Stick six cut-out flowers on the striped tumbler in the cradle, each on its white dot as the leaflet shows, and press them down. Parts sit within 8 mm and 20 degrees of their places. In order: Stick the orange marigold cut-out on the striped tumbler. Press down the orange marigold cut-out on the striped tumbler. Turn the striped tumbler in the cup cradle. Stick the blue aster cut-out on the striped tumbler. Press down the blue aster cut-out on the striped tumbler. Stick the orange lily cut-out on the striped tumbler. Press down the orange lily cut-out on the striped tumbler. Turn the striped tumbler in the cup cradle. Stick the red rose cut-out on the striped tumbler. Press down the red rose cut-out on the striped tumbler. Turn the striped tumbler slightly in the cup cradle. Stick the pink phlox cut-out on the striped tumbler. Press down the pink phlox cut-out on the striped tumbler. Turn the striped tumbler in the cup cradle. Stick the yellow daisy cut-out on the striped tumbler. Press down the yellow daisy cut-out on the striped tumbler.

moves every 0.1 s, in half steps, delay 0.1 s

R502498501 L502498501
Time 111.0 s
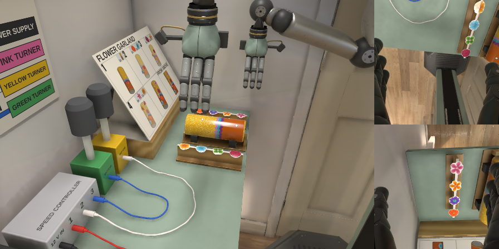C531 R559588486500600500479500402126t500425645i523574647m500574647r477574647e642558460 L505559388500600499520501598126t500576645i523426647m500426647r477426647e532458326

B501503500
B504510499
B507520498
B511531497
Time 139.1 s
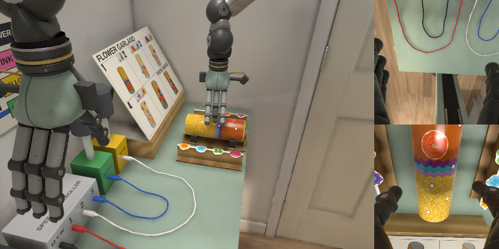C531 R522604449500600500481500402093t500444645i523603629m500555647r477603629e579489471 L458559322500600499525501597126t500576645i523426647m500426647r477426647e481458258

R500548494509500498500
R502544494509498498500
R501534496509500498500
R503524497509500498500
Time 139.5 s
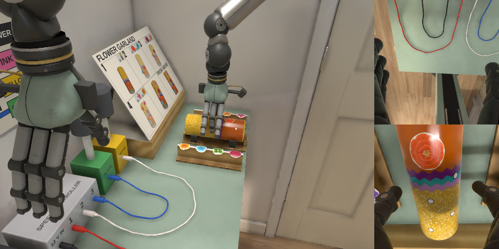C531 R522614449502600506475506403093t500444645i523603629m500555647r477603629e574495468 L458559322500600499525501597126t500576645i523426647m500426647r477426647e481458258

R502512499
R502506499t500503500m500499500
R502502499502500501500t500506500m500495500
Rt500509500m500492500
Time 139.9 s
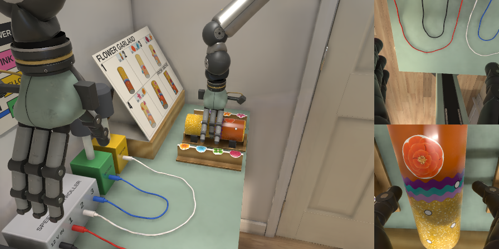C531 R522618449503600509475510404093t500444645i523603629m500555647r477603629e572497467 L458559322500600499525501597126t500576645i523426647m500426647r477426647e481458258

Rt500510497m500489498
R501496498t500508497m500488494
Rt500502498m500494497
Rt500493501m500497497
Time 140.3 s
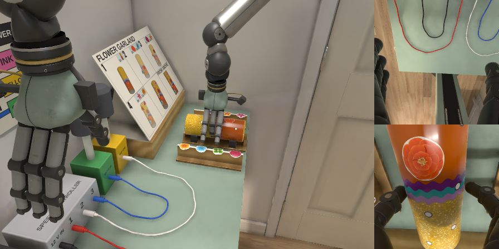C531 R522618449503599510475510404072t500453644i523603629m500543645r477603629e572498467 L458559322500600499525501597126t500576645i523426647m500426647r477426647e481458258

Rt500499502i500499501m500495501r500499501
Rt500505502i500496503m500488500r500496503
Rt500511501i500493506m500484499r500493506
Ri500494505r500494505
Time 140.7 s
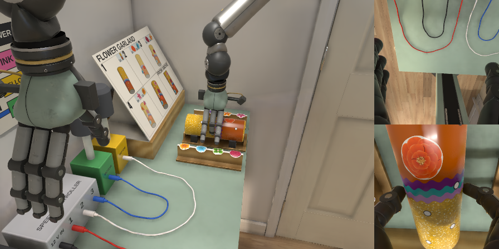C531 R522618448502599510475510404071t500450645i523601630m500540643r477601630e571498467 L458559322500600499525501597126t500576645i523426647m500426647r477426647e481458258

Rt500511500i500494505m500484494r500494505
Ri500494505r500494505
Ri500493505r500493505
Rm500485496
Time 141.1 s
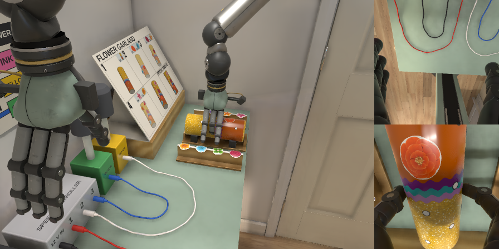C531 R522618449502599510475510404069t500452645i523594637m500538642r477594637e571498467 L458559322500600499525501597126t500576645i523426647m500426647r477426647e481458258

hold
Ri500497502m500486497r500497502
hold
R502494499
R502492499498500499500e494492500
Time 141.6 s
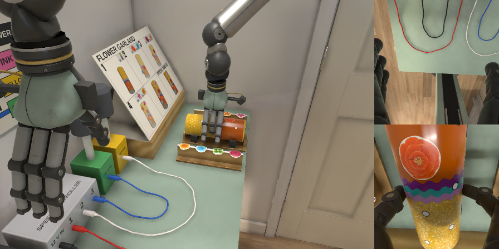C531 R522618449502599510475510404069t500452645i523588641m500538641r477588641e571498467 L458559322500600499525501597126t500576645i523426647m500426647r477426647e481458258

R502492501491500502500
R501494502484500504500
R503494503478500506500
R503496503471500509500
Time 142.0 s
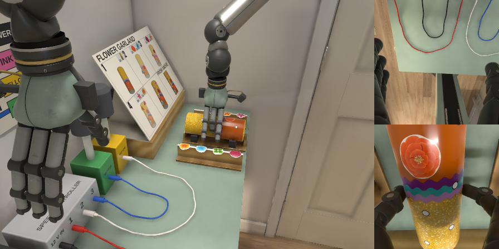C531 R522618449501600502475502403069t500452645i523587641m500538641r477587641e574496468 L458559322500600499525501597126t500576645i523426647m500426647r477426647e481458258

R503496505462500510500
R502496507456500511500
R502498507456500511500
R502498507456500511500
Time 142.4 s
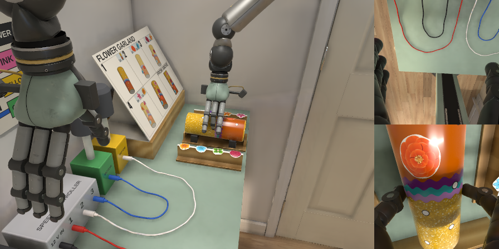C531 R523618450494596472476472407069t500452645i523587641m500538641r477587641e581494470 L458559322500600499525501597126t500576645i523426647m500426647r477426647e481458258

R503498505460500510500
R503496505466500510500
R504496501473500507500
R502498501480500507500
